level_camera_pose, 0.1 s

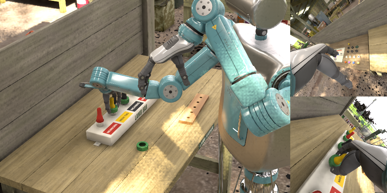R -165 1007 1728, 0 100 0, 44 -1 90, 42, tips 15 19 124, 24 76 126, 6 75 125. L 37 557 1066, 0 100 0, 97 0 25, 96, tips 15 12 123, 21 -106 124, 4 -106 125. Base. Camera 1087, -1 48 87, 100 2 0
R459752682500600500544499590042t500500500i500500500m500500500 L509639516500600500597500525096t500500500i500500500m500500500 B500500500

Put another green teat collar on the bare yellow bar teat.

R459752682499600500518500598045t499499500i500502500m500502500
